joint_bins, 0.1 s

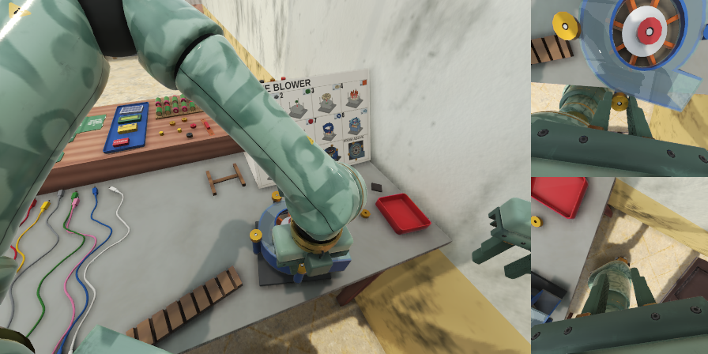R joints 99 73 -88 125 -125 113 34, 390 -321 175, 0 0 -100, -30 -95 0, 34. L joints 127 2 -119 120 122 -63 147, 318 -7 133, 0 0 -100, 43 -90 0, 23. Torso joints 310. Base. Head 15 46. Camera 155 20 527, 67 18 -72, 26 -97 0

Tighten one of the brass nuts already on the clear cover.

128 128 128 128 128 128 128 79 122 130 133 127 127 120 98 0 128 128 128 128 128 128
